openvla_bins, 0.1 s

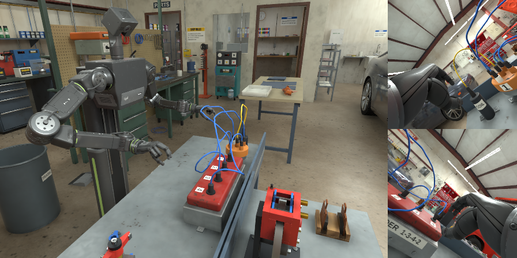R -112 121 963, 68 73 -8, 59 -61 -53, 37, tips 13 15 104, 20 64 105, 5 64 105, -8 34 56, -18 32 50. L 110 -71 1457, 71 70 -2, -62 63 47, 21, tips 13 -16 104, 13 -63 105, 6 -36 62, -8 -34 55, -18 -33 50. Base. Camera 647, -2 -94 -35

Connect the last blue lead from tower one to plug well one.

done
